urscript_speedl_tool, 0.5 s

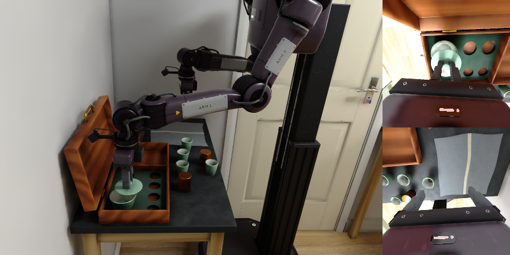R -2 433 1159, 0 100 0, -8 0 100, 110. L -154 504 704, 0 100 0, 5 0 100, 19. Base. Camera 600, 3 41 91, 100 -6 0

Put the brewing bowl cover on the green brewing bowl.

speedl(in_tool([0.000, 0.000, 0.000, 0.00, 0.00, 0.00]), a=5) # right
rq_move(0) # right
speedl(in_tool([0.026, -0.015, 0.030, 0.00, 0.00, 0.00]), a=5) # left
rq_move(222) # left
set_base([0.000, 0.000, 0.000])
